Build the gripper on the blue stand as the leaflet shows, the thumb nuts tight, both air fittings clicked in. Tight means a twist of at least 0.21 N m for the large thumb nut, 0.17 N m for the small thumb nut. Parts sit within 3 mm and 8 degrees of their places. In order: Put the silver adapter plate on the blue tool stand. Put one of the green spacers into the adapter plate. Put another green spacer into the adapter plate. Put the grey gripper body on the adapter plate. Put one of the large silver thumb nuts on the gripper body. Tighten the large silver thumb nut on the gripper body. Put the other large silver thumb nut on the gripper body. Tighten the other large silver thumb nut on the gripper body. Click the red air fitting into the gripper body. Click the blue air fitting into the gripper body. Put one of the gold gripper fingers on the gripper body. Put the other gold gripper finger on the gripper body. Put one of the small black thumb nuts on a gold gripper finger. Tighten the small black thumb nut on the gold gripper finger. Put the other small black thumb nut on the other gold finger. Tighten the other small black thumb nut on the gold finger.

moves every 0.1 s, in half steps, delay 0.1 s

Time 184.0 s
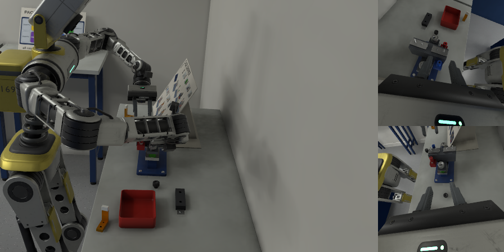C525 R492660554479564574596500528042e446612473 L471666617512564424401500484042e419618713

R508494449
R505498475
hold
hold
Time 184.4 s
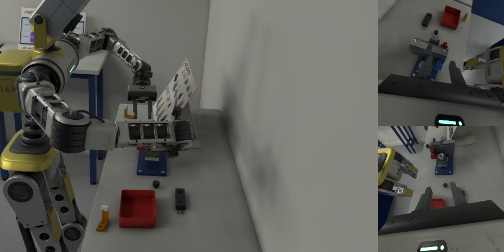C525 R493659542479564574596500528045e441612470 L471667617512564424401500484042e419618713

hold
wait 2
L500500500500502500500
L499500497
L501498494498502499500
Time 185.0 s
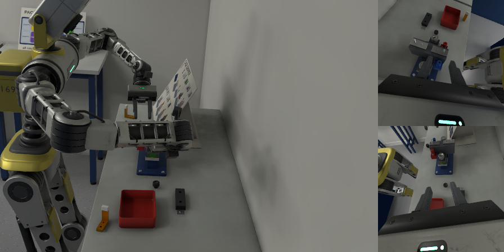C525 R493659543479564573596500528045e442612470 L471667617512564424401500485042e419618713

L501496491499504497500e506508497
L500494488499504497500e507514495
L499494486498504499500e506516497
L501492482498506496500e510518494
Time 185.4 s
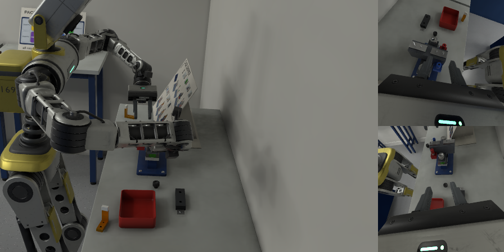C525 R493659543479564573596500528045e442613470 L471666615511564424401501487042e420619713

L501490478496506495500e510522494
L501488478496506495500e512524491
L501486478494508494500e513524489
L502484476492506493500e510526490
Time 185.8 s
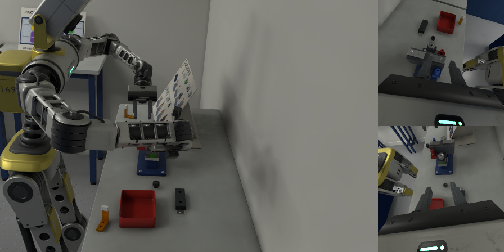C525 R493659543479564573596500528045e442613470 L471664611509562422400504491042e422624711

L503482474491506495500e509536489
L505480475490504494500e508538486
L509478477490502494500e505540487
L509476480488502493500e499548486
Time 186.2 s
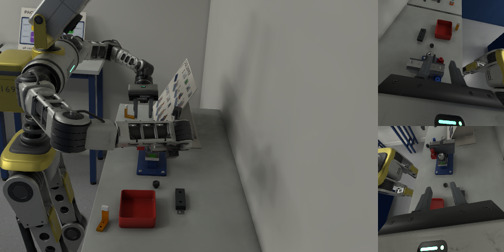C525 R494659543479564573596500528045e442612470 L472660606508556418400508495042e424631709

L512474486488500493500e496552484
L516474493487496495500e488556484
L519476499485492494500e485554482
L522478506484490495500e478554483
